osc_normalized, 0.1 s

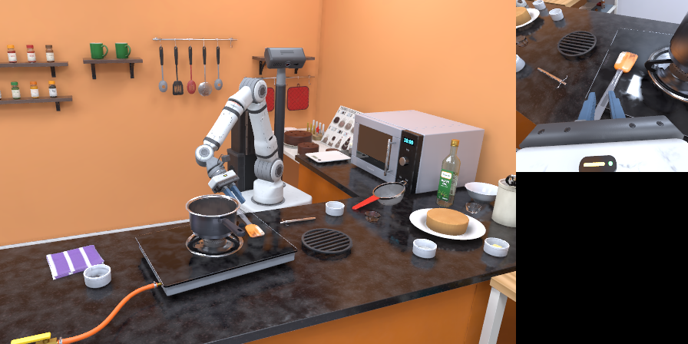R 376 -346 111, 72 26 -64, 34 -94 0, 23. Base. Camera 1650 -1088 740, -79 51 -33, 54 84 2

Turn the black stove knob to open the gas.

[-0.100, -0.130, -0.038, 0.020, -0.089, -0.135, 0.58, 0.000, 0.000, 0.000]
